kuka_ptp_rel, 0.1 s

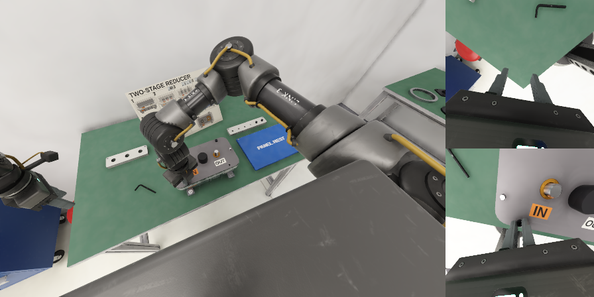R joints 94 -6 -111 107 -69 -3 -7, 384 16 108, 0 0 -100, 48 -88 0, 11. L joints 113 56 -122 122 -73 5 95, 430 380 192, 0 -1 -100, -85 -53 0, 48. Torso joints 801. Base. Camera 116 -27 666, 53 -22 -82, -38 -92 0

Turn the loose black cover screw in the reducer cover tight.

R: PTP_REL {A1 0.58, A2 -0.04, A3 0.03, A4 0.33, A5 0.17, A6 0.40, A7 12.85}
R: GRIP(0.0)
L: PTP_REL {A1 0.78, A2 -0.05, A3 -0.37, A4 0.13, A5 0.00, A6 0.47, A7 0.09}
SET_torso({t1 -3.3})
